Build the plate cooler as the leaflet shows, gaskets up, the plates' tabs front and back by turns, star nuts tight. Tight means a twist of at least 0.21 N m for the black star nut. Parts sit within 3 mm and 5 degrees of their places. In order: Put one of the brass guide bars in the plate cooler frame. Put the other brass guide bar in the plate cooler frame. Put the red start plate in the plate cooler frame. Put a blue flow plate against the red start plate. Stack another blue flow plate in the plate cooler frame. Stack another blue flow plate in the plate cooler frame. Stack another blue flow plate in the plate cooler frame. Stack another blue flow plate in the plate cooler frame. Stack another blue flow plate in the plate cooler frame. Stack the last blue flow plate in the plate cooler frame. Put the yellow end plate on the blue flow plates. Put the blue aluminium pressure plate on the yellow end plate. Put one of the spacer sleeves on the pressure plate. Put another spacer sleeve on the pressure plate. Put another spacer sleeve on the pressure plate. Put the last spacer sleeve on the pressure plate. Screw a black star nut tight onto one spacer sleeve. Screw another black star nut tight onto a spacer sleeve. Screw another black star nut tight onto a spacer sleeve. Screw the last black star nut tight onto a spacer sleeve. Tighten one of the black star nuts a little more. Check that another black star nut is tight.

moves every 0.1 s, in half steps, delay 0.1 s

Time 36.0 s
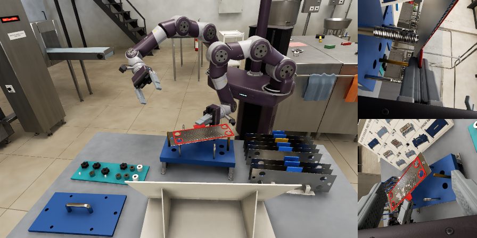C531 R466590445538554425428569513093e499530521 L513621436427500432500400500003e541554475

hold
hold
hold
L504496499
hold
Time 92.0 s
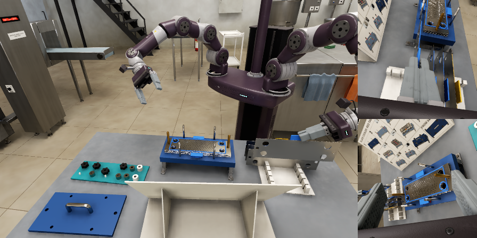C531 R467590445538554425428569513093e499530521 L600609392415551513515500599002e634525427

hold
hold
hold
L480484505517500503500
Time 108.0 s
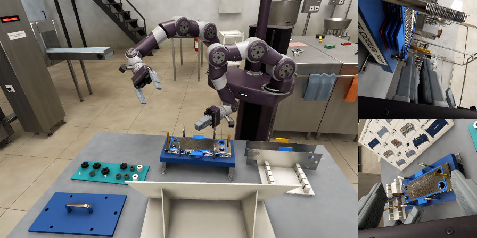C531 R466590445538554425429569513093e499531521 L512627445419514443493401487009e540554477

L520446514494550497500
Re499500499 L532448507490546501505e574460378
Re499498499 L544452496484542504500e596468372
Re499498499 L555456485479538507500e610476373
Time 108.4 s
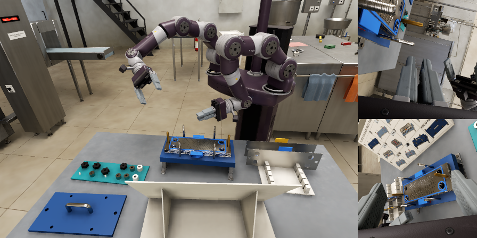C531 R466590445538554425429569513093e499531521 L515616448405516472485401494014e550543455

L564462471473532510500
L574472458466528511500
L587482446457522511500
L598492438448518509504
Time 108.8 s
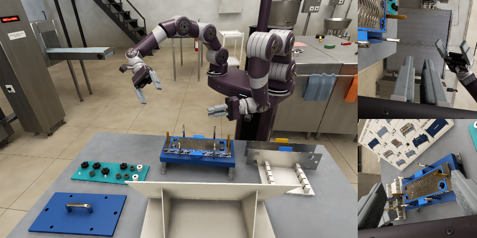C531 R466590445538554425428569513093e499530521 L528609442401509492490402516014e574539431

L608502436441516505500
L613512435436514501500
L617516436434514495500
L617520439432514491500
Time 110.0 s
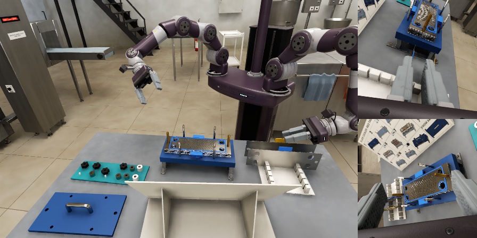C531 R467590445538554425428569513093e498530521 L598622407409539510507489599017e641535424

L535516493486512489500
hold
hold
L501498504499500499500
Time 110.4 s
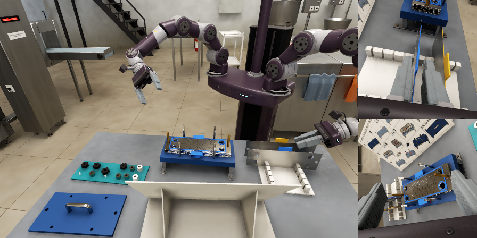C531 R467590445538554425428569513093e498530521 L607626405414549513515500599017e644536424

hold
L500498503
hold
hold
L499498504
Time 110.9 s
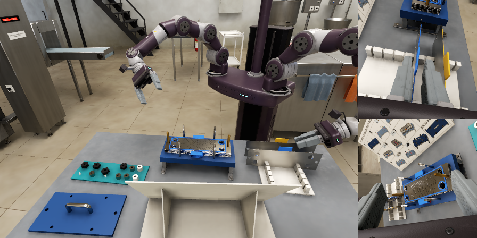C531 R467590445538554425428569513093e499530521 L607626405414550512515501599017e644536425

hold
hold
hold
L489510506
L476524507
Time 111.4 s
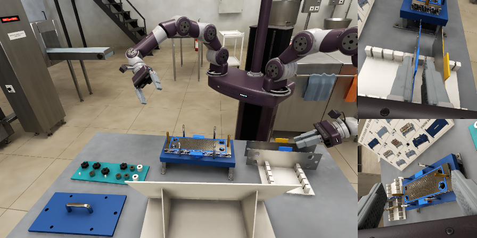C531 R467590445538554425428569513093e499530521 L607626405414550512515501599017e644536425

L472530508501500499500
L474526508
L482518507
L491508506
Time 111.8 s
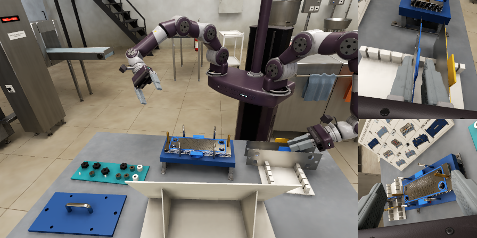C531 R466590445538554425428569513093e498530521 L602632406414550513515500599017e642539422

L499502501
hold
hold
L500498503500500500483
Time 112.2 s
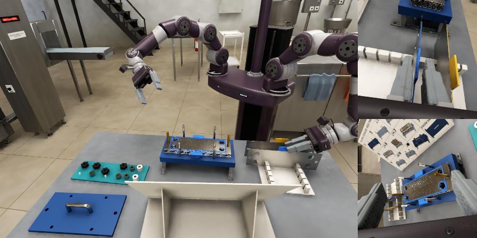C531 R467590445538554425428569513093e499530521 L601633406414550513515500599017e641540421

hold
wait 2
L500494503
L500480503
L500462503
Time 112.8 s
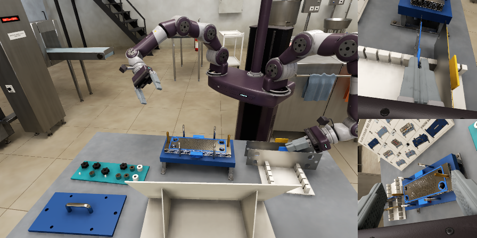C531 R467590445538554425428569513093e499530521 L601633406414550513515500599002e641540421

L501442504
L501426504
L500410503
L501402501
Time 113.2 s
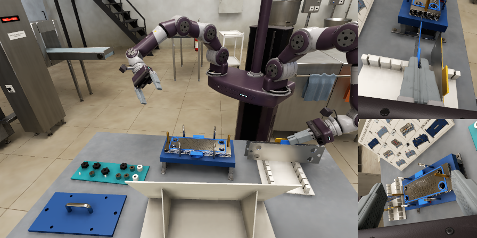C531 R467590445538554425428569513093e499530521 L601622407414550512514500599003e639531426

L501412501e484442535
Re499498499 L500432503e487456524
L500462503
hold
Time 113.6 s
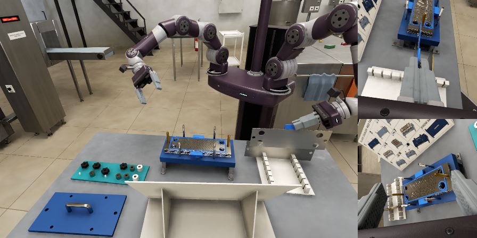C531 R466590445538554425428569513093e498530521 L601605407415550512514500599002e635519434

hold
hold
hold
hold
L486492505513506502500
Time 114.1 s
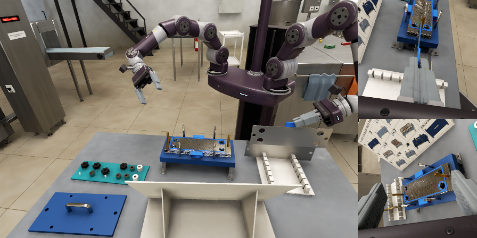C531 R467590445538554425428569513093e498530521 L601604407414550513515500599002e635518434

L467486510530510502500
L439486512545514503500
L415488513557514504500
L397490509565514501500
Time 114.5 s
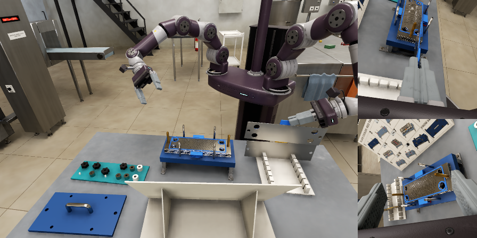C531 R467590445538554425428569513093e498530521 L594602408415545527521481596002e631520430

L387494504567510497500
L381500501564506494500
L381506501561504491500
L383512500557500487500
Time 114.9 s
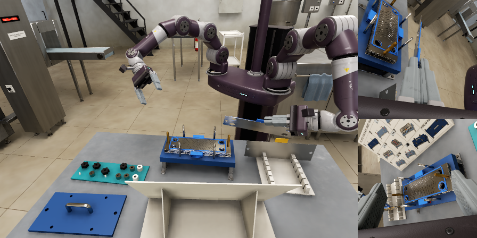C531 R467590445538554425428569513093e498530521 L574601409419531550527444578003e617529418

L381518499554498484500
L381522499551496484500
L381526499548496484500
L384528499547494482500
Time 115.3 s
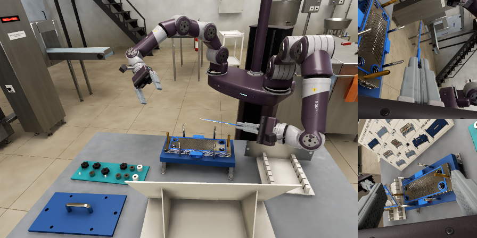C531 R466590445538554425428569513093e499530521 L546605408423515562520413545003e600541411

L385532500544494482500
L391536503541494482500
L400540503537494483500
L428542503528494489500
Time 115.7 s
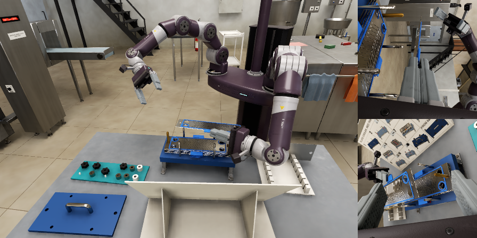C531 R466590445538554425428569513093e499530521 L522612408423505564507401515003e584555410

L458538502518496493500
L484524501510498496500
hold
L501498501
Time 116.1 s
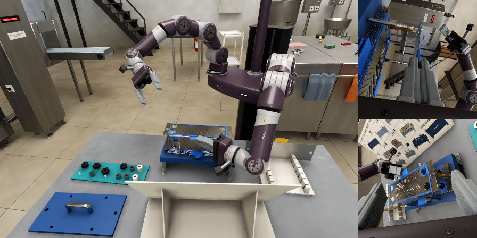C531 R466590445538554425428569513093e499530521 L511619409422500563501400501003e578567410

hold
hold
hold
L503498500
hold
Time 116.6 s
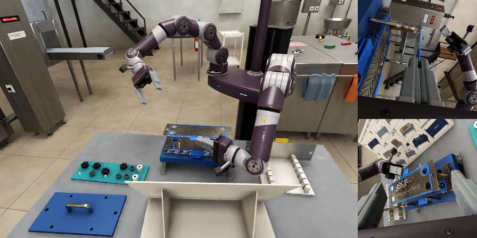C531 R466590445538554425428569513093e499530521 L511620409422500563500400500003e578567410

hold
hold
L503506500
L504516499500498500500
L504522499
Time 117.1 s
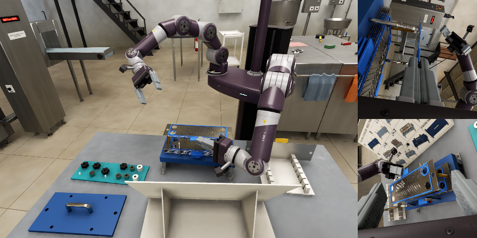C531 R466590445538554425428569513093e499530521 L511620408422500563500400500003e578567410

L503524500
L501530501493500501500
L500536503486500503500
L501534504483500503500
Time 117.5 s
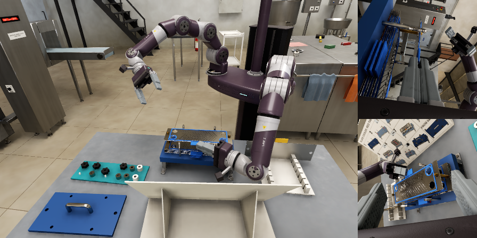C531 R466590445538554425428569513093e499530521 L512626408422501562500400502003e578572410

L501528504482500501514
L501514501487500501507
L501504501
hold
